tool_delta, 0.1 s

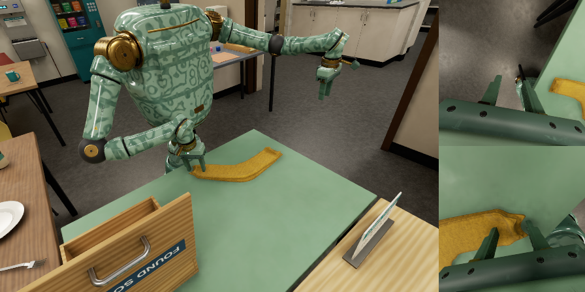R -141 629 720, 11 99 6, -97 9 22, 53. L 406 433 914, 0 100 1, -72 1 -69, 40. Base. Camera 645, -4 59 81, 100 7 0

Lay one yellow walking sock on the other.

R500498506501500500487 L500500500 B500500500
